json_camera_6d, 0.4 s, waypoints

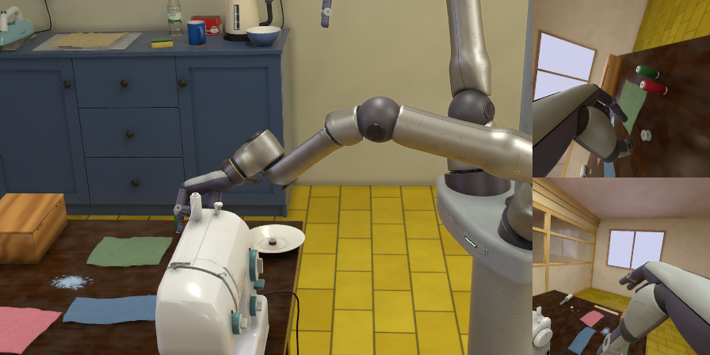R 71 -364 1820, -40 88 -26, -89 -44 -14, 106, tips 16 -12 136, 28 115 137, 5 116 138, -18 116 134. L -176 117 1944, -30 95 -13, 92 25 -30, 12, tips 17 -27 137, 25 -75 138, 6 -36 99, -11 -31 89. Camera 890, -4 -93 -37
{"right": {"position": [0.071, -0.364, 1.820], "rotation": [0.237, -0.171, -0.956, -0.887, -0.439, -0.141], "gripper": 0.106, "thumb": [0.016, -0.012, 0.136], "index": [0.028, 0.115, 0.137], "middle": [0.005, 0.116, 0.138], "ring": [-0.018, 0.116, 0.134]}, "left": {"position": [-0.176, 0.117, 1.944], "rotation": [0.252, 0.209, 0.945, 0.922, 0.246, -0.301], "gripper": 0.012, "thumb": [0.017, -0.027, 0.137], "index": [0.025, -0.075, 0.138], "middle": [0.006, -0.036, 0.099], "ring": [-0.011, -0.031, 0.089]}}

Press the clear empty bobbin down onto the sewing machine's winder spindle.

{"right": {"position": [0.071, -0.364, 1.820], "rotation": [0.237, -0.172, -0.956, -0.887, -0.439, -0.141], "gripper": 0.106, "thumb": [0.016, -0.012, 0.136], "index": [0.028, 0.115, 0.137], "middle": [0.006, 0.116, 0.138], "ring": [-0.018, 0.116, 0.134]}, "left": {"position": [-0.179, 0.154, 1.951], "rotation": [0.253, 0.209, 0.945, 0.922, 0.246, -0.301], "gripper": 0.012, "thumb": [0.017, -0.027, 0.137], "index": [0.025, -0.076, 0.138], "middle": [0.005, -0.037, 0.099], "ring": [-0.011, -0.031, 0.088]}}
